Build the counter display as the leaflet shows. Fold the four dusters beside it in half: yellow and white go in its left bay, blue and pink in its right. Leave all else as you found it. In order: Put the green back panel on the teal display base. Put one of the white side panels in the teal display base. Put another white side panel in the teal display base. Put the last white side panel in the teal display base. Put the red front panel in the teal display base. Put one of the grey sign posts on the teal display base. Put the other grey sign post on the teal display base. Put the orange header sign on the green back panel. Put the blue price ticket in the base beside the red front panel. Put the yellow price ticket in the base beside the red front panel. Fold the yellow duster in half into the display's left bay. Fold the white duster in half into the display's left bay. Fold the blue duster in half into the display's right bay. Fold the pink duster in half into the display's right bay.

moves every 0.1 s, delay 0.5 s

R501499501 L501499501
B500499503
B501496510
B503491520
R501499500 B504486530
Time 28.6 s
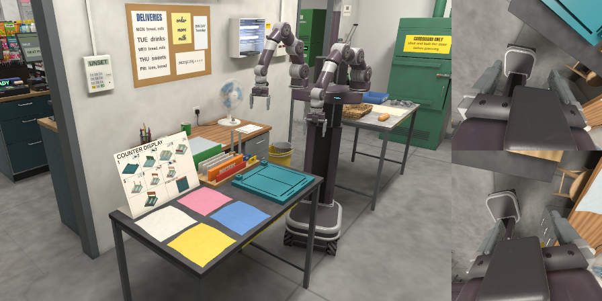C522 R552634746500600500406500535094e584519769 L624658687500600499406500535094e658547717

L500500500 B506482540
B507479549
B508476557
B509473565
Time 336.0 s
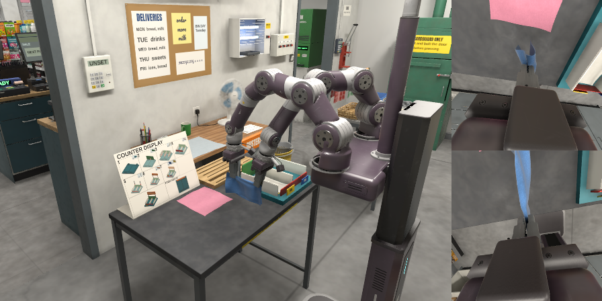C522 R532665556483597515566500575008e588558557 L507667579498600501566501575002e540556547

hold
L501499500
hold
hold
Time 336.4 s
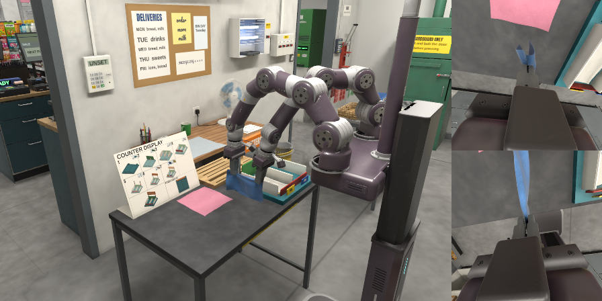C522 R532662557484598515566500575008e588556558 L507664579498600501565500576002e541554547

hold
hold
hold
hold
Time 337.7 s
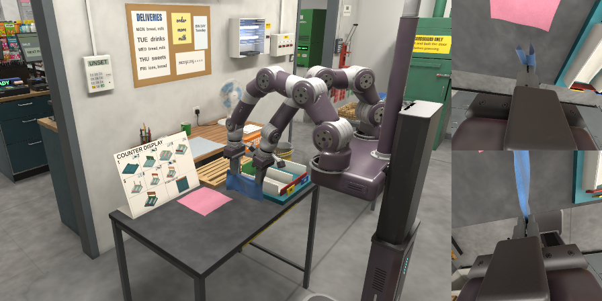C522 R532662556484598515566500575008e588556558 L507664579498600501565500576002e541554547

B509442500
B510437500
B510436500
R501499499 B509437500
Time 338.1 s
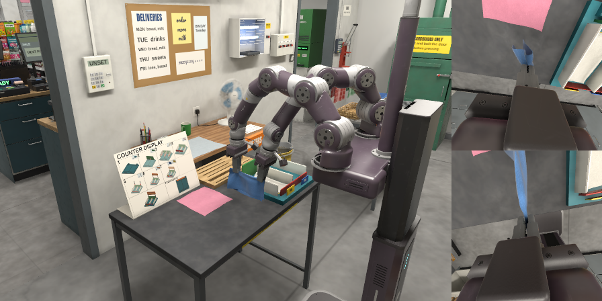C522 R536662564483597515566500575008e592556564 L511664586498600501565500576002e545554553

B509441500
B508447500
B506456500
B505466500
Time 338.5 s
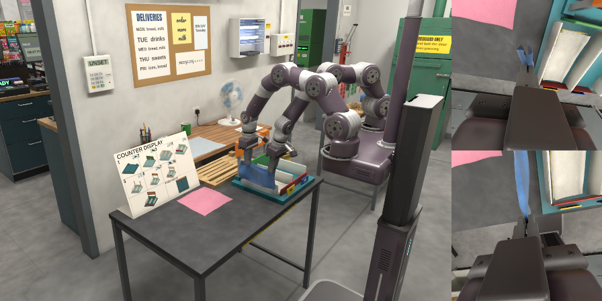C522 R551662586483597515566500575008e605556585 L526664609498600501565500576002e558554573

B503479500
B502491500
hold
hold
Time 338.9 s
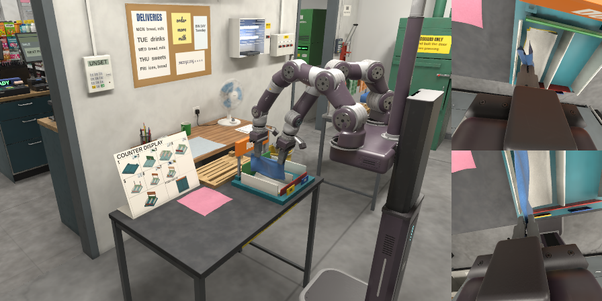C522 R565662607483597514566501575008e619556606 L540664630498600501565501576002e571554595

hold
hold
hold
hold
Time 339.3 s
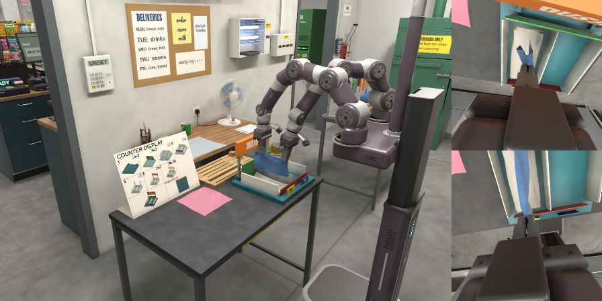C522 R569662613483597514566501575008e625556615 L544664636498600501565501576002e577554603

hold
hold
hold
hold
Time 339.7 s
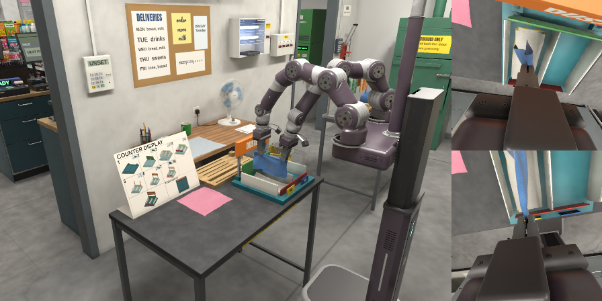C522 R568662613483597515566500575008e625556614 L543664636498600501565500576002e577554603

hold
hold
hold
hold
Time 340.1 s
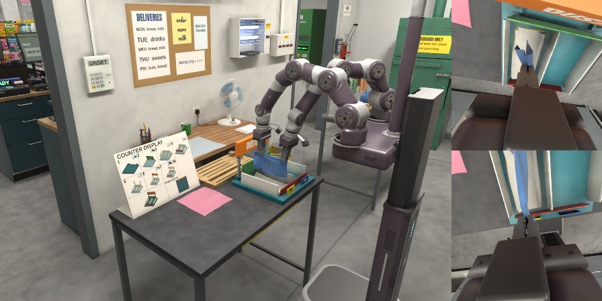C522 R568662613483597515566500575008e625556615 L543664636498600501565500576002e577554603

hold
hold
hold
hold
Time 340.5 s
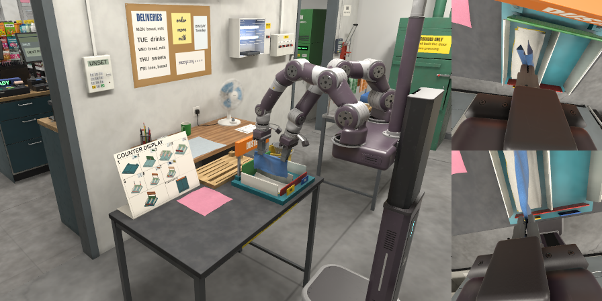C522 R568662613483597515566500575008e625556615 L543664636498600501565500576002e577554603

hold
hold
hold
hold
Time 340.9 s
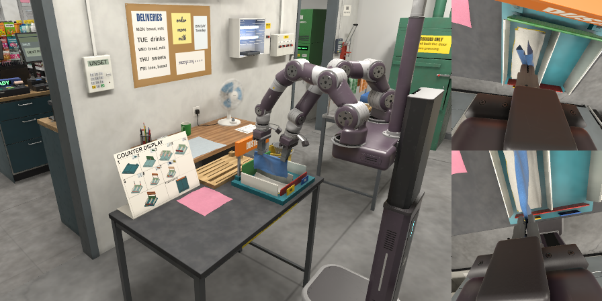C522 R568662613483597515566500575008e625556615 L543664636498600501565500576002e577554603

hold
hold
hold
hold
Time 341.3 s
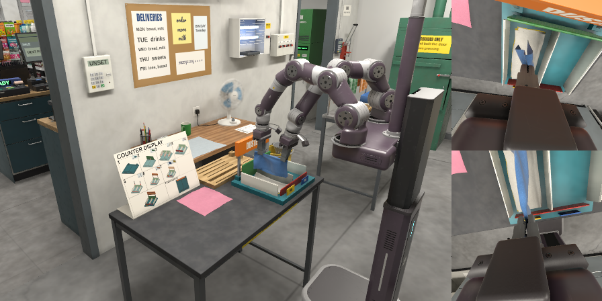C522 R568662613483597515566500575008e625556615 L543664636498600501565500576002e577554603

hold
hold
hold
hold
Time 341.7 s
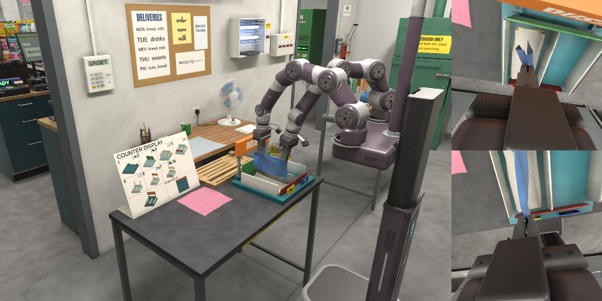C522 R568662613483597515566500575008e625556615 L543664636498600501565500576002e577554603

hold
R503499503 L503499503
R505499506 L505499506
R509499512 L508499512499500501500
R512499517499500501500 L511499517498500502500
R514499522 L514499521498500502500
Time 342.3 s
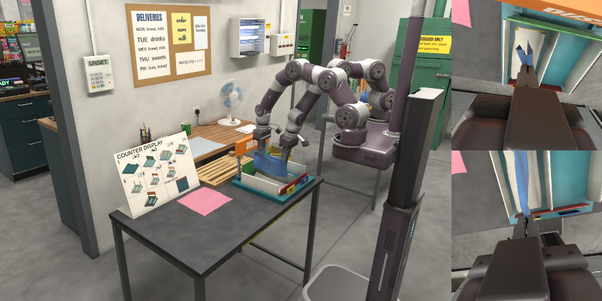C522 R568662613483597515566500575008e625556615 L543664636498600501565500576002e577554603

R516499524500499501500 L515499524498500502500
R517499525500499501500 L515499525498500501500
R516500524499500501500 L516500524497500501500
R514503520499500501500 L514504520497500503500
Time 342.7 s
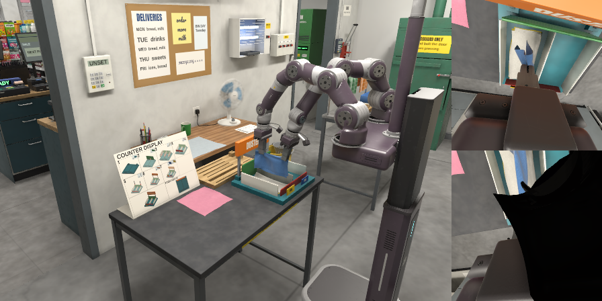C522 R571662616483597515566501575008e625555616 L545664639497600500565502576002e578554605

R513507516499500501500 L511507515497500504500
R512509512499500502500 L510509511496500504500
R510512508499500502500 L509511508495500504500
R504513503499499501500 L504513504496500504500
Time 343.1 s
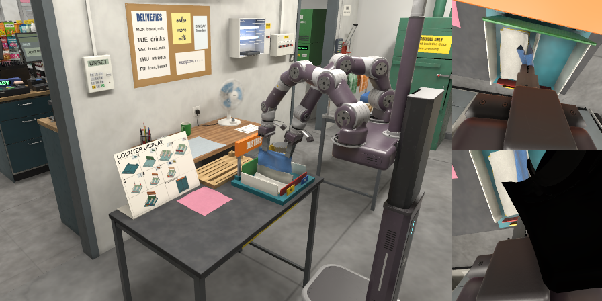C522 R577662627480597513565503576008e629551622 L551664649495600496565506576002e582557611

R500514498 L499514498498500503500
R496513494499500501500 L496513494
R494513491 L494512492500500501500
R494512491 L493512491499500501500
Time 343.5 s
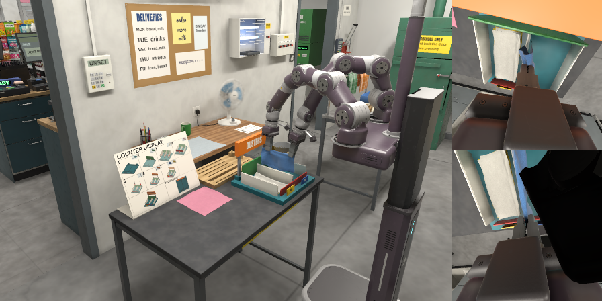C522 R582666633478597511565506576008e631551627 L556668656490599490565514575002e587562617

R495512492 L494512491499500501500
R496511492 L495511492499500501500
R496509493 L496509493
R498506495499500501500 L497506495500500501500
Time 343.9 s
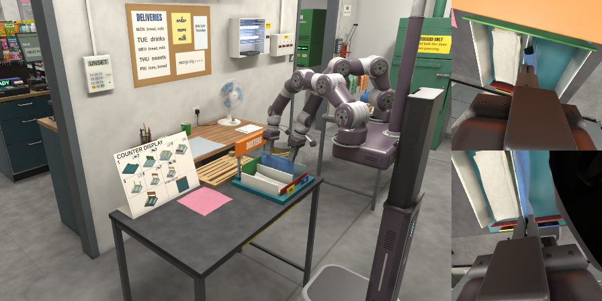C522 R581672633477597510564508576008e629556627 L555674655487598487564518575002e587568620

R499503497 L498503497
R500501499 L500501499
hold
hold
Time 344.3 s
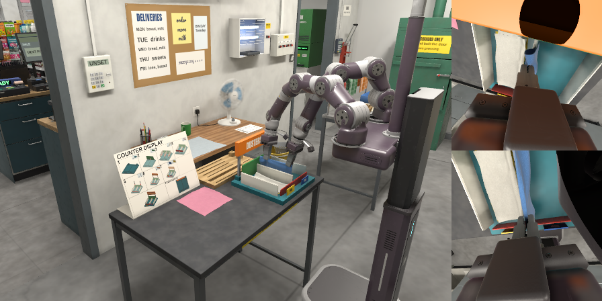C522 R578677629477597510564508576008e627561625 L552679652486598485564520574002e585571620

hold
R502500500 L502499501
R504501502 L503500502
R506502505 L505502505
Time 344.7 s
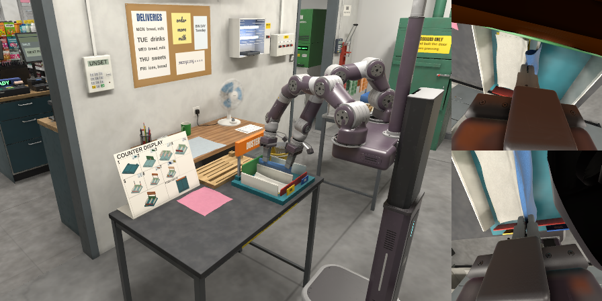C522 R577679628476597509564509576008e626563625 L551681651485598486564520574002e584573620

R508504507 L507504507
R510506509 L509506509
R510506509 L510507510
R511506510 L510506511
R512507510 L510506510
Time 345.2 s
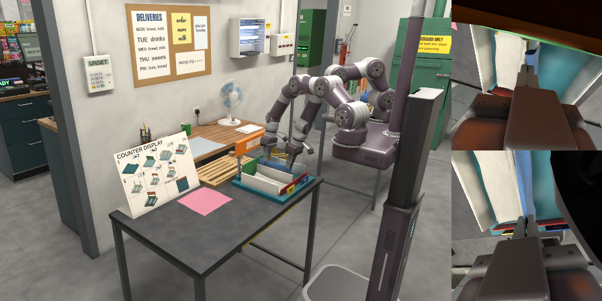C522 R578679629476597509564509576008e626564625 L552681651485598486564521574002e585573620

R511507510 L510507510
R510508509 L510508509501500499500
R510509509501500499500 L509508509502501499500
R509509508 L508508509502501499500
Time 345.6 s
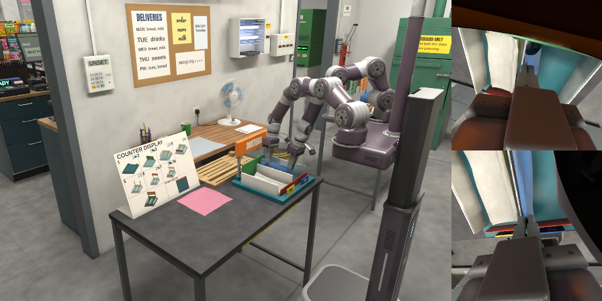C522 R581682633476597509564509576008e627565627 L555684655485598485564521574002e587576623

R509508508 L508509509502500498500
R509508508 L509509509503500498500
R509509508 L509509509503500499500
R509509508 L508509508503500499500
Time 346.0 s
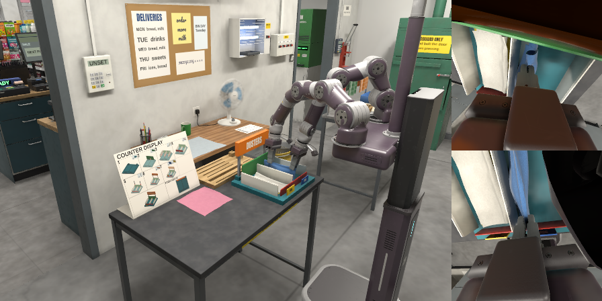C522 R585686638476597509564509576008e630568630 L559688660486598486564520574002e589581625

R508509507 L508510508502500498500
R508509507 L508510508503500498500
R509510507501500499500 L507510507503500498500
R508509506 L507509507503500498500
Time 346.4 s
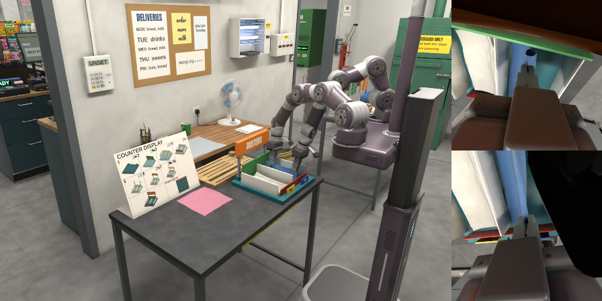C522 R589690642477597510564508576008e632571633 L563692664489599489565516575002e590585626

R508509506 L507509507
R507509506 L506509506502500498500
R507509505501500499500 L505508505503500498500
R505507504 L504507505
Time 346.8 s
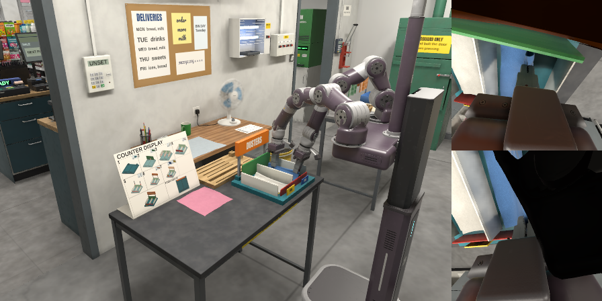C522 R592694645477597510564507576008e634575635 L566696667491599492565512575002e591589628

R504505502 L503504503
R503503501 L502502502501500500500
hold
L501500500
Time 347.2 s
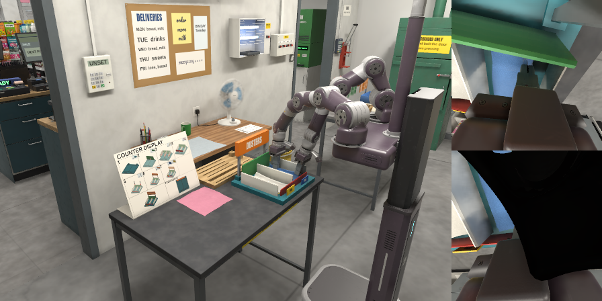C522 R595699648478597511564506576008e636579637 L569701670494600495565508575002e592594628

hold
hold
hold
R501499499500500500510 L500499499500500500515
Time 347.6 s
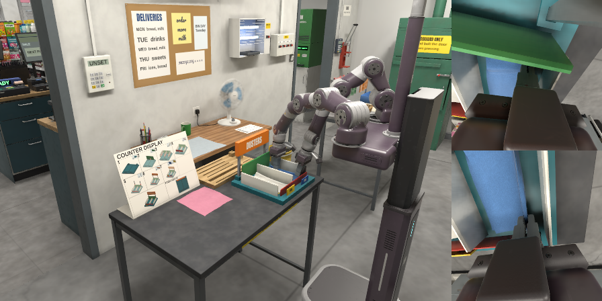C522 R596701650478597511565505576008e636582637 L570703672495600496565506575002e592596628

R501499499500500500509
hold
hold
hold
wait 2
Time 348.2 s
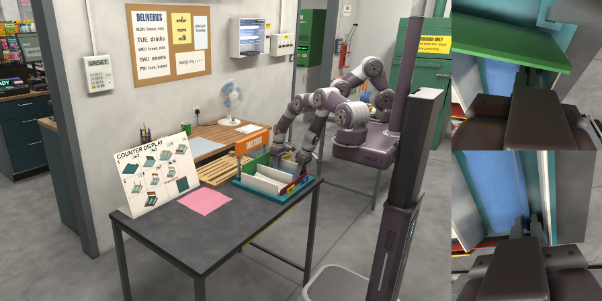C522 R596701649479597511565505576018e636582637 L570703672495600497565506575017e593597628

hold
L500499498
R500499499
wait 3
R501498499 L501498499
R501497499 L501497499
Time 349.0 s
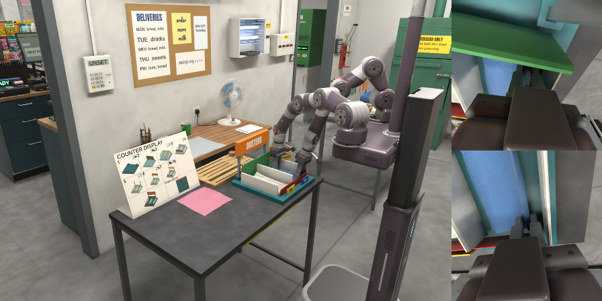C522 R596701649479597511565505576017e636582637 L570703672495600497565506575017e592596628

R501495499 L501495500501500499500
R501493500501501499500 L501493500
R501491500 L501491499
R501490500 L501489499
R500487500501500500500 L501486500501500499500
R500485499 L501485499
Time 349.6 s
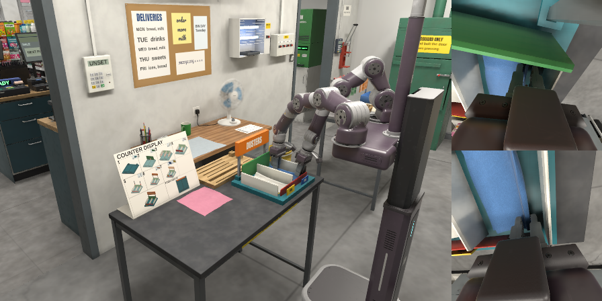C522 R596700649479597511565505576017e636581637 L570702672495600497565506575017e592596628

R500481498501500499500 L500481499501500499500
R500478498 L499477498501500499500
R499476498501500499500 L498475498501500499500
R498476497501501499500 L499476497501500499500
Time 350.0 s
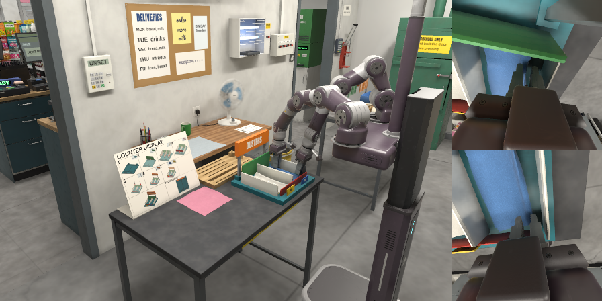C522 R596696650479597512565504576017e636578637 L570698672496600498565504576017e592592628

R497477495501501499500 L498477495501500499500
R495479493501500499500 L495478492
R490482488501500499500e490485493 L490481487e497491496
R486486483 L486485483
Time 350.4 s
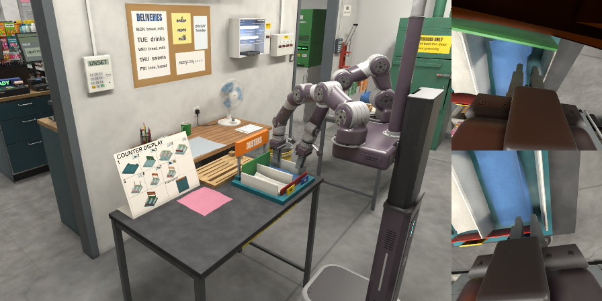C522 R596688649480597514565503576017e637571636 L569690672498600499565502576017e592585627

R485489483 L485488483
R487491485 L487490484
R491493489 L492493488500500500500
R496496493 L496495494
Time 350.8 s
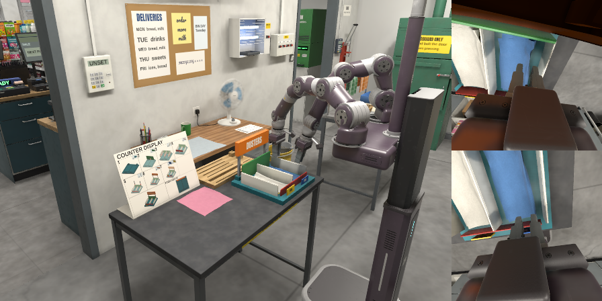C522 R594679647481597515566501575017e637562634 L568681669498600501565500576017e591575625

R499498497 L499498497
hold
hold
hold
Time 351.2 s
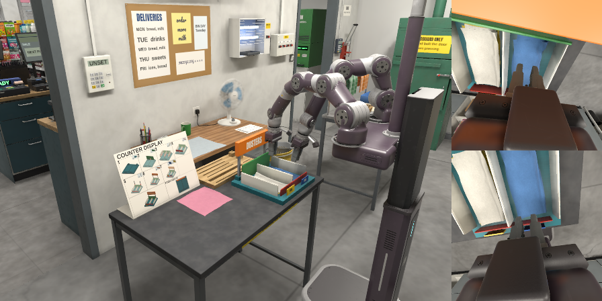C522 R587674640482597516566500575017e633558630 L561676663499600501565500576017e587570620

hold
R499499497500500500523 L499499497500500500523
R496500493 L496499493
R491501487 L491500487
R486501481 L487501481
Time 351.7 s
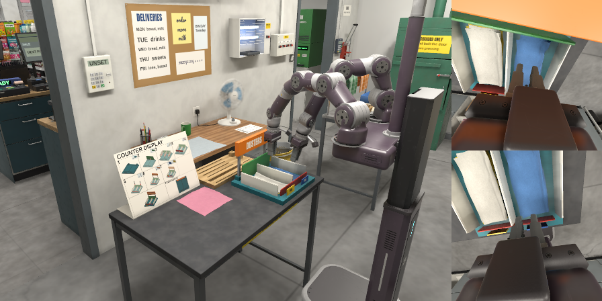C522 R587674639482597515566500575017e632558629 L561676661499600501566500576017e587569619

R482501477 L483502476
R480502474 L480501474
R480503473501500501500 L480501473
R479502473 L480502473
R479502474 L480501473500500500500
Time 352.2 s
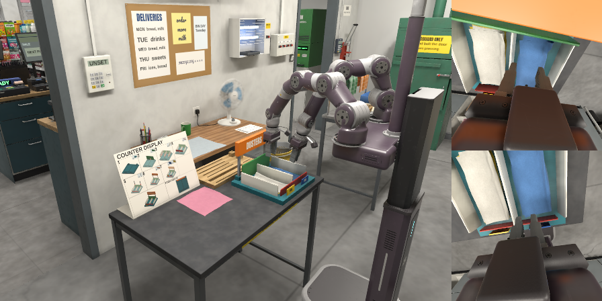C522 R584674637482597515566500575028e631559628 L559676659499600501566500576040e585568617

R480502474 L480501474
R482502476500499500500 L483501476
R485501480 L486501479
R490500486 L490500485
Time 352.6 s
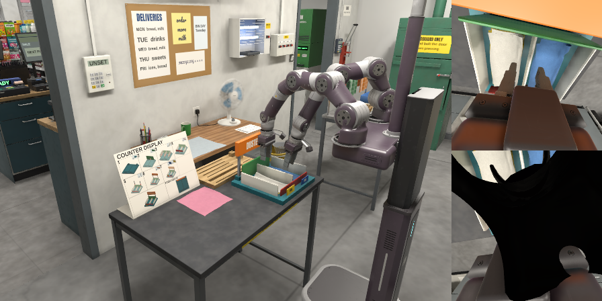C522 R576675626482597516566500575040e626563621 L550677648499600501566500576040e579567612

R494500492 L494500492
R499500497 L498499497
R501499499
hold
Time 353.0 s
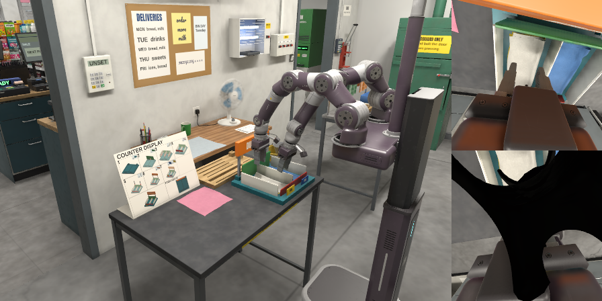C522 R567676615482597517566499575040e622568615 L541678637499600501566499575040e573566606

R501499500
hold
hold
R502499501
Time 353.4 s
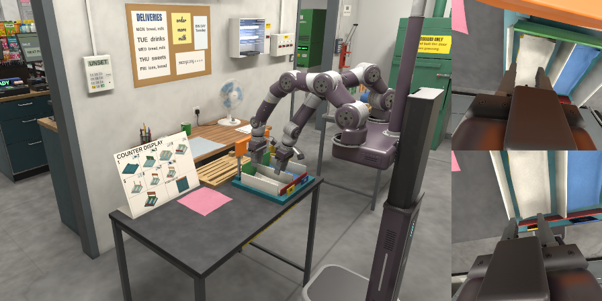C522 R563677611482597516566499575040e620571612 L538678633499600501566500575040e571566604

L502499501
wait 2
L502499500
hold
B500504500
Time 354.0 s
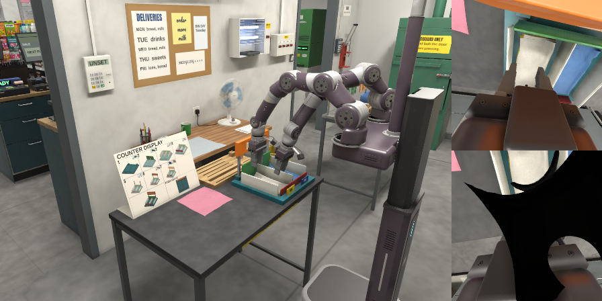C522 R563677611482597516565499576040e620571612 L538678633499600501566500576040e571566604

B500515500
B500530500
B500543501
B500550501
B500550501
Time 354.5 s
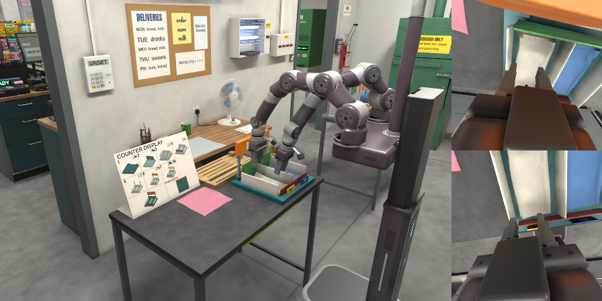C522 R563677611482597516565500576040e620571612 L538678633499600501566500576040e571566604

B500543500
B500530500
B500515500
B504507500
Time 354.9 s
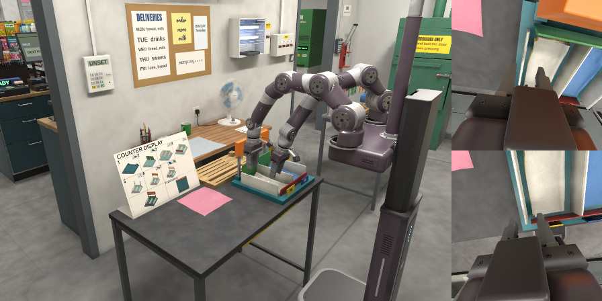C522 R555676601482597516565500576040e613571604 L529678623499600501565500576040e564566595

B512510500
B522519500
B531528500
B539535500
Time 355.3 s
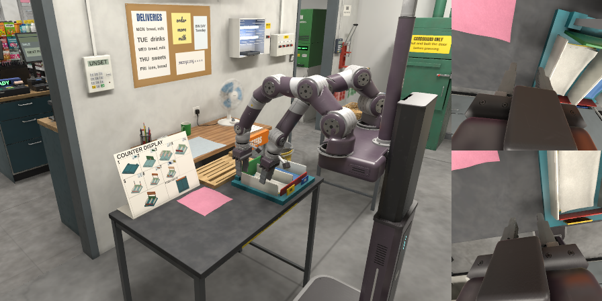C522 R543677587482597517565499576040e601571590 L517678609499600501565499576040e552566581

B544540500
B546543500
B546542500
B544540500
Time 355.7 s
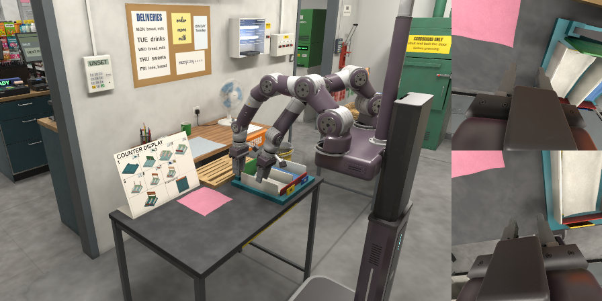C522 R537676588481597516565500576040e594571590 L511677611498600501565501576040e545566581

R503498500 B539535500
B532529500
B524522500
B514513500
